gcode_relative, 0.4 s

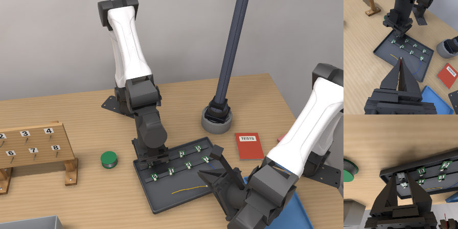R 239 -127 20, 19 17 -97, -66 75 0, 29. L 296 52 133, -27 -76 -60, -94 34 -1, 4. Camera 732 169 795, -64 -29 -71, -41 91 0

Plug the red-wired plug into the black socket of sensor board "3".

T1 G91 G1 X-0.2 Y0.3 Z0.1 A0.3 B-0.1 C0.1 S12.2
T2 G91 G1 X0.0 Y0.0 Z0.0 A0.0 B0.0 C0.0 S0.0
